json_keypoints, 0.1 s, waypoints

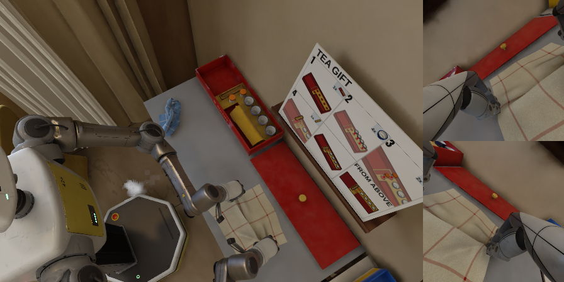R 578 -381 37, 0 0 -100, 100 1 0, 0, tips 17 43 135, 23 53 135, 6 54 135, -12 52 132. L 580 -164 36, 0 0 -100, -100 -1 0, 0, tips 17 -44 135, 22 -53 135, 6 -49 135, -11 -51 131. Base. Camera 448 -347 1169, 14 37 -92, 88 -48 -6
{"right": {"points": [578.4, -381.4, 157.5, 568.5, -381.4, 37.5, 588.5, -381.2, 37.5], "thumb": [17.3, 43.5, 134.9], "index": [22.8, 53.4, 135.4], "middle": [6.3, 54.2, 135.1], "ring": [-11.5, 51.6, 131.7]}, "left": {"points": [580.5, -164.3, 156.1, 570.4, -164.2, 36.1, 590.4, -164.1, 36.1], "thumb": [17.4, -43.9, 134.8], "index": [22.2, -52.9, 135.2], "middle": [6.3, -49.3, 134.7], "ring": [-11.3, -51.5, 131.5]}, "base": [0.0, 0.0, 0.000]}

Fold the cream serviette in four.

{"right": {"points": [580.0, -380.3, 168.8, 569.1, -380.5, 48.9, 589.1, -380.2, 48.8], "thumb": [20.0, 66.3, 124.9], "index": [21.1, 39.1, 129.4], "middle": [5.7, 48.8, 132.4], "ring": [-11.5, 51.9, 131.7]}, "left": {"points": [580.2, -164.6, 167.2, 569.5, -164.8, 47.2, 590.5, -164.6, 47.2], "thumb": [17.9, -47.2, 133.8], "index": [25.2, -54.4, 135.2], "middle": [6.3, -54.3, 134.7], "ring": [-11.4, -55.5, 131.4]}, "base": [-0.5, -0.7, 0.000]}
